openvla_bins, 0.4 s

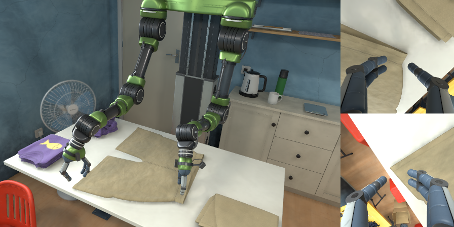R -408 268 1071, -7 90 42, 74 -23 63, 45, tips 0 -32 145, 12 30 147, -12 30 147. L 51 312 1053, -7 90 42, -3 42 -91, 45, tips 0 32 145, 12 -30 146, -12 -30 146. Base. Camera 798, 7 -90 -42

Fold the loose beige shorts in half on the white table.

128 133 131 128 128 128 92 128 128 128 128 128 128 128 128 128 127 133 131 128 128 128 91 128 128 128 128 128 128 128 128 128 128 128 128
